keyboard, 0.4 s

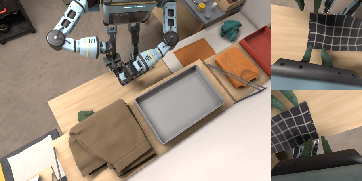R -41 1165 613, 8 99 -13, -90 2 -43, 31. L 53 1154 527, -8 98 19, 90 -1 43, 31. Base. Camera 1988, 10 93 35, 99 -10 0

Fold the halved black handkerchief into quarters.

R> d4 f11 s2 q6 l1 L> a24 f18 s15 i1 q5
